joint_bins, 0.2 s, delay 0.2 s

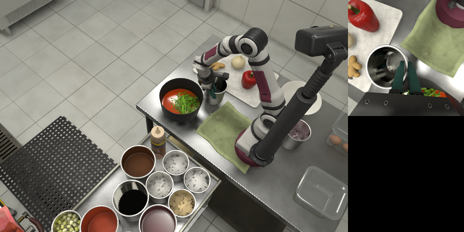R joints 0 29 120 -36 56 -20, 279 -66 85, -25 -27 -93, -39 91 -15, 10. Camera -35 636 1156, 31 -40 -86, -76 -65 3

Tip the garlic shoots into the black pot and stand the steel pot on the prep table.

128 128 128 128 128 128 114
